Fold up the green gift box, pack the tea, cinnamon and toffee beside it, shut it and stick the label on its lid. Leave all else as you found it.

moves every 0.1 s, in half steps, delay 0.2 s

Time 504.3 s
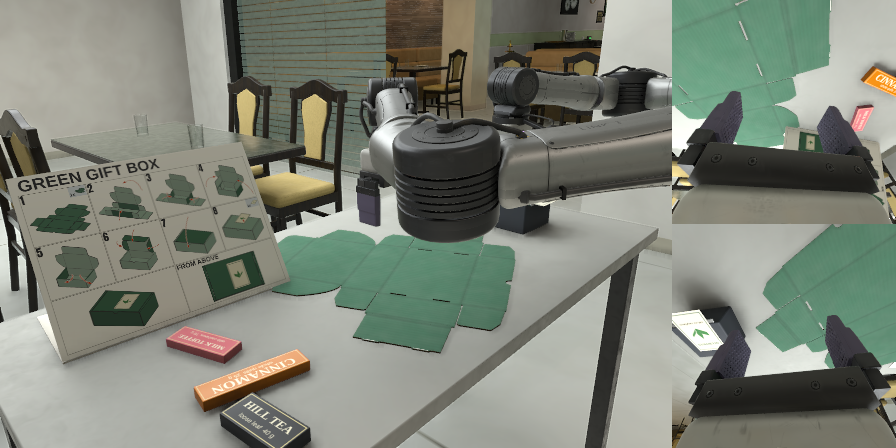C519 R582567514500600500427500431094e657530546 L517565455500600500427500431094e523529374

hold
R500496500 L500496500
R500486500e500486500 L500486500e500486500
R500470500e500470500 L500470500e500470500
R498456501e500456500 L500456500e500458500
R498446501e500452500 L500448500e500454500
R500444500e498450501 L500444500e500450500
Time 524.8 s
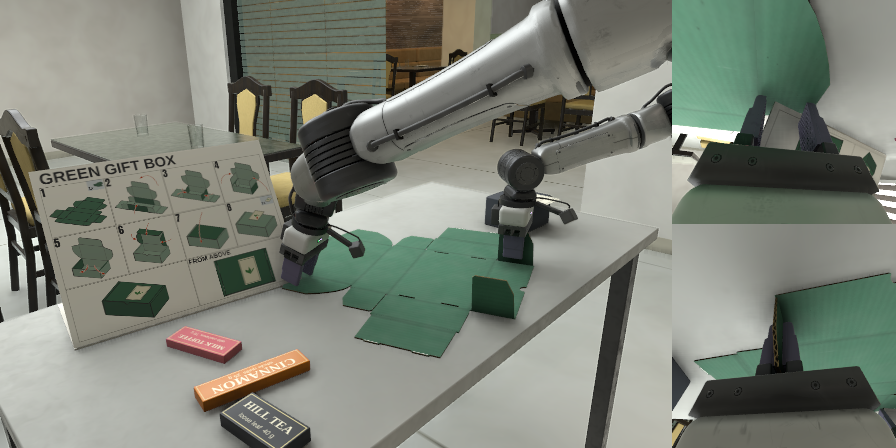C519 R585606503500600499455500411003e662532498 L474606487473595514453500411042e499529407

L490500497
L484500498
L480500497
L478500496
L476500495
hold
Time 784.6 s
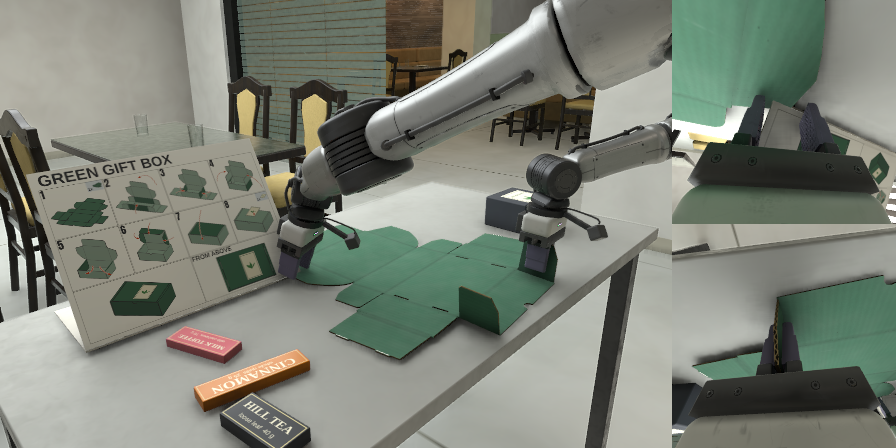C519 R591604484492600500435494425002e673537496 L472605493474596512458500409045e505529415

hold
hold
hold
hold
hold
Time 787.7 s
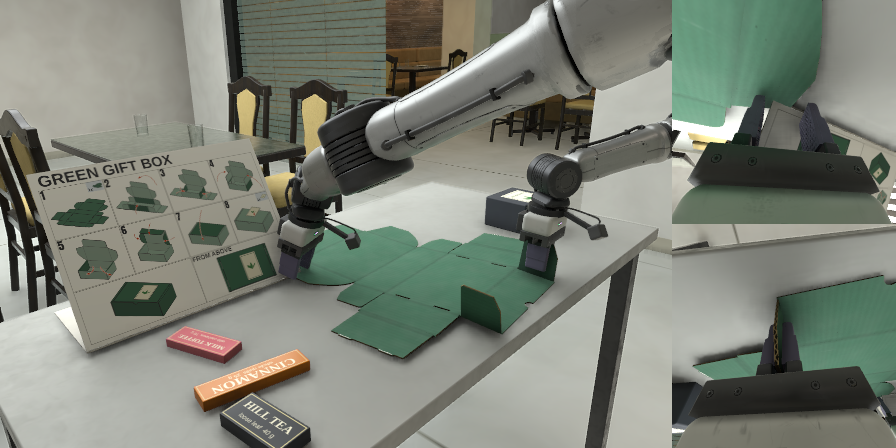C519 R591604485492600500435494424002e673537496 L472605493474596512458500409045e505529415

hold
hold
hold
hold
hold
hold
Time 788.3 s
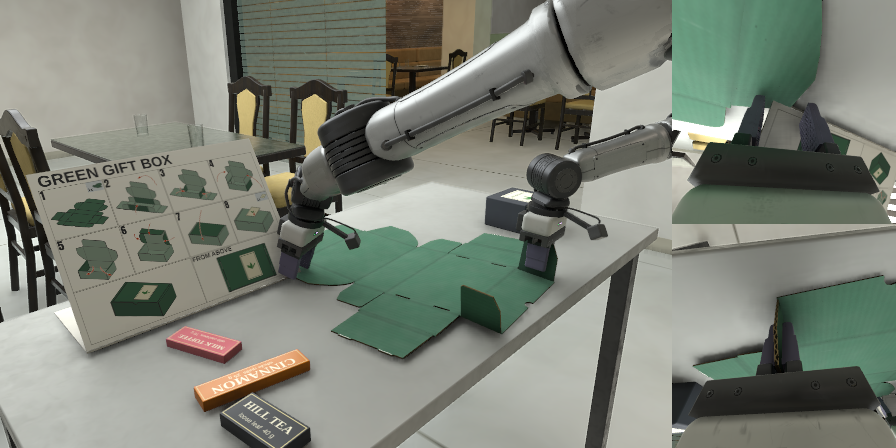C519 R591604485492600500435495424002e673537496 L472605493474596512458500409045e505529415

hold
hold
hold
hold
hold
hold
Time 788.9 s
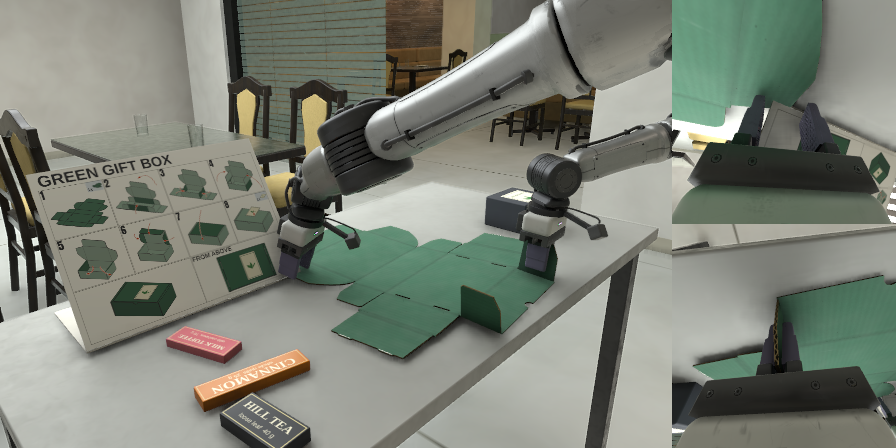C519 R591604485492600500435495424002e673537496 L472605493474596512458500409045e505529415

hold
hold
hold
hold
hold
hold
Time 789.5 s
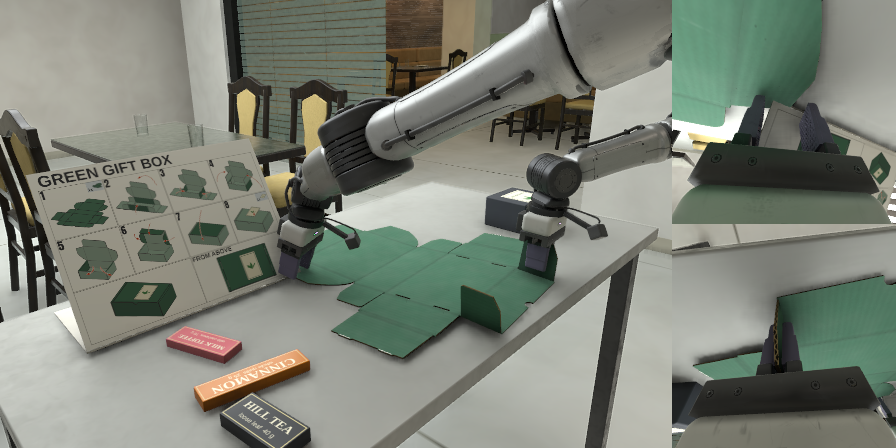C519 R591604485492600500435495424002e673537496 L472605493474596512458500409045e505529415

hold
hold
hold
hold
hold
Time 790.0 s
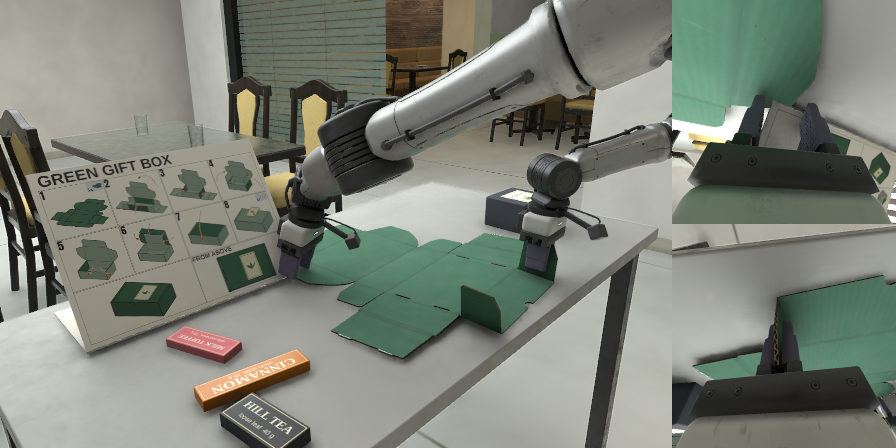C519 R591604485492600500435494424002e673537496 L472605493474596512458500409045e505529415

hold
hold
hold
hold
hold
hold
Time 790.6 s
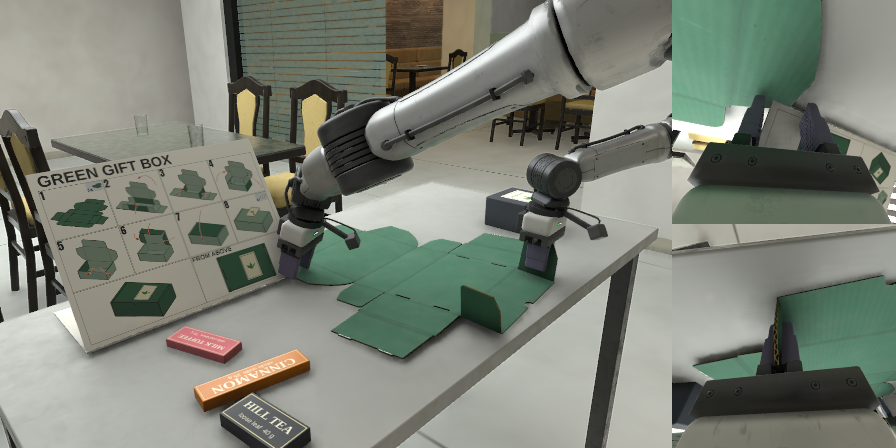C519 R591604485492600500435495424002e673537496 L472605493474596512458500409045e505529415

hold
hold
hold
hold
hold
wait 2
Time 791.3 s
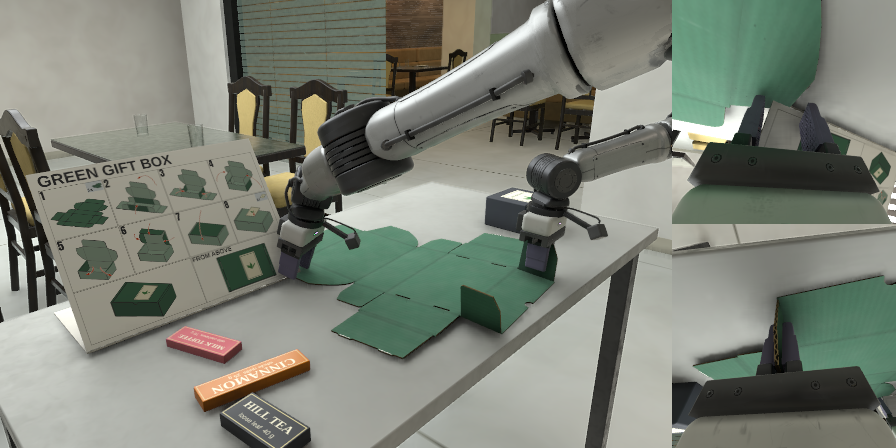C519 R591604485492600500435495424002e673537496 L472605493474596512458500409045e505529415

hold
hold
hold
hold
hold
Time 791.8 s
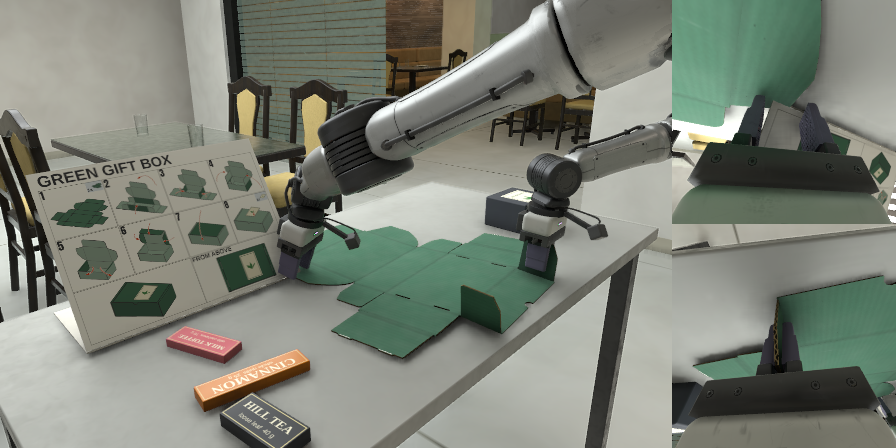C519 R591604485492600500435494424002e673537496 L472605493474596512458500409045e505529415

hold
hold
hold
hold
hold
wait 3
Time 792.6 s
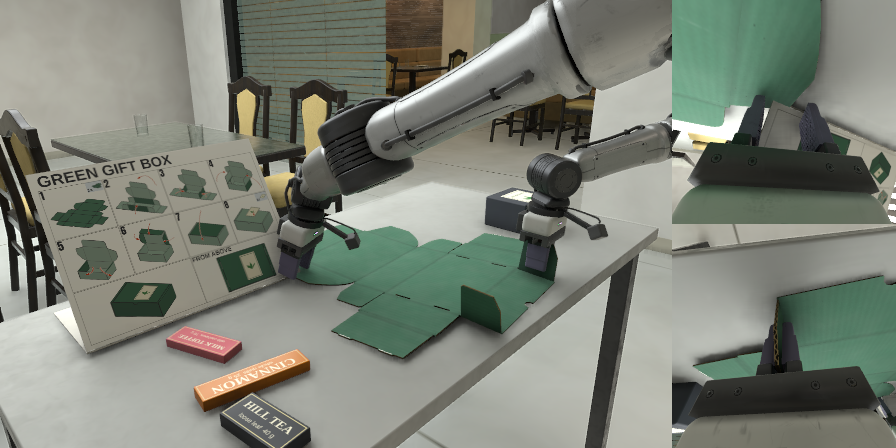C519 R591604485492600500435495424002e673537496 L472605493474596512458500409045e505529415

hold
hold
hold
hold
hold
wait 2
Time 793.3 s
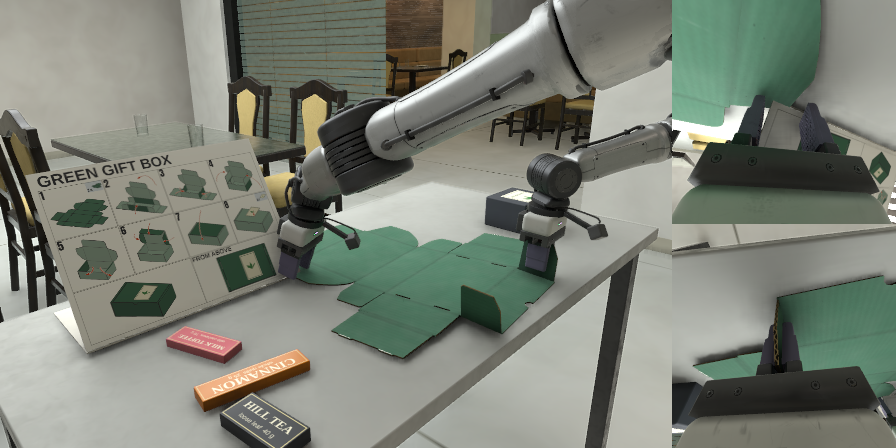C519 R591604485492600500435495424002e673537496 L472605493474596512458500409045e505529415

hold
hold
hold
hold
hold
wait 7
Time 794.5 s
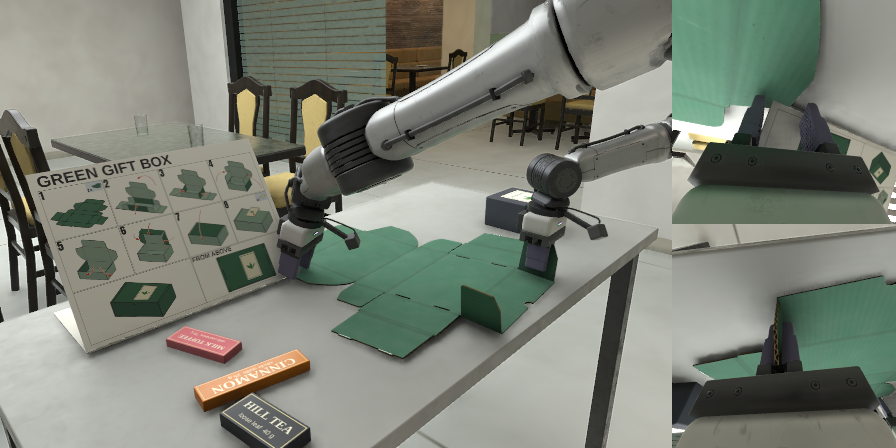C519 R591604485492600500435495424002e673537496 L472605492474596512458500409045e505529415

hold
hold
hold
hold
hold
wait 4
